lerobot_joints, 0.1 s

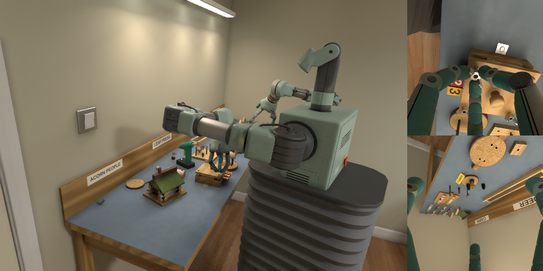R joints 106 82 -89 129 103 -114 63, 448 -469 250, 52 -33 -79, 84 38 40, 140, tips 0 -78 147, 67 39 147, -68 39 147. L joints 94 12 -99 109 120 -97 5, 404 -12 89, 0 0 -100, 52 85 0, 11, tips 0 14 147, 12 -7 146, -12 -7 146. Torso joints 389. Base. Camera -182 876 597, 58 -75 -31, -78 -62 5
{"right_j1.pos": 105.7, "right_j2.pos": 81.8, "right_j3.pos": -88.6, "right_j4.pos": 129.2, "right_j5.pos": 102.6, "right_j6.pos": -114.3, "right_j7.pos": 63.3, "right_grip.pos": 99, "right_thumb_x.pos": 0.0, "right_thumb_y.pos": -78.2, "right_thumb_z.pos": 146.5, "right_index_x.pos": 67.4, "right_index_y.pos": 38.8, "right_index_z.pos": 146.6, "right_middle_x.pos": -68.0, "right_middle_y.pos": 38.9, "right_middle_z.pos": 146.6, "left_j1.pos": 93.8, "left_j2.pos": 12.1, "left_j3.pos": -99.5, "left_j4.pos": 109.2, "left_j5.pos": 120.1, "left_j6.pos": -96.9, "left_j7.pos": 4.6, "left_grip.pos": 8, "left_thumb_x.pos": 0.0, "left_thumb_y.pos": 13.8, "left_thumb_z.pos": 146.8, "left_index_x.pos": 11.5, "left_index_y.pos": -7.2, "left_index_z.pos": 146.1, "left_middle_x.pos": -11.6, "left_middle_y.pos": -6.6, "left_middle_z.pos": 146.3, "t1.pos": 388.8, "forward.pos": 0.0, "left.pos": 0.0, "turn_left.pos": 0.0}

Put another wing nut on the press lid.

{"right_j1.pos": 105.7, "right_j2.pos": 81.8, "right_j3.pos": -88.7, "right_j4.pos": 129.2, "right_j5.pos": 102.6, "right_j6.pos": -114.3, "right_j7.pos": 63.3, "right_grip.pos": 99, "right_thumb_x.pos": 0.0, "right_thumb_y.pos": -78.0, "right_thumb_z.pos": 146.5, "right_index_x.pos": 66.9, "right_index_y.pos": 38.9, "right_index_z.pos": 146.6, "right_middle_x.pos": -67.6, "right_middle_y.pos": 38.5, "right_middle_z.pos": 147.2, "left_j1.pos": 92.8, "left_j2.pos": 11.9, "left_j3.pos": -99.8, "left_j4.pos": 108.7, "left_j5.pos": 119.0, "left_j6.pos": -96.6, "left_j7.pos": 4.3, "left_grip.pos": 0, "left_thumb_x.pos": 0.0, "left_thumb_y.pos": 9.4, "left_thumb_z.pos": 145.0, "left_index_x.pos": 10.5, "left_index_y.pos": -4.2, "left_index_z.pos": 145.1, "left_middle_x.pos": -10.2, "left_middle_y.pos": -3.2, "left_middle_z.pos": 145.2, "t1.pos": 388.8, "forward.pos": 0.0, "left.pos": 0.2, "turn_left.pos": 0.0}
